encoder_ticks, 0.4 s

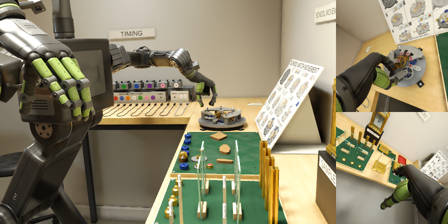R joints -17 79 59 115 86 -97 16, 349 -457 255, 0 0 -100, 100 0 0, 96, tips 15 -12 123, 21 106 124, 4 106 125, -13 107 122, -28 104 102. L joints 116 97 -117 133 49 -85 82, 361 438 88, 2 1 -100, -72 -69 -2, 30, tips 15 -24 124, 24 -69 126, 6 -69 126, -10 -40 66, -22 -39 60. Torso joints 429. Base. Camera 683 -835 344, -36 91 -21, 93 35 -5
1856,2949,2720,3361,3030,944,2233,96,15,-12,123,21,106,124,4,106,125,-13,107,122,-28,104,102,3365,3152,714,3565,2606,1086,2986,30,15,-24,124,24,-69,126,6,-69,126,-10,-40,66,-22,-39,60,429,0,0,2048

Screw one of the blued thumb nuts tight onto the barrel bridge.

1856,2949,2720,3360,3030,945,2232,96,15,-12,123,21,106,124,4,106,125,-13,107,122,-28,104,102,3344,3039,711,3588,2621,1025,3136,30,16,-24,124,24,-69,126,6,-70,126,-10,-41,65,-21,-39,60,429,0,0,2048
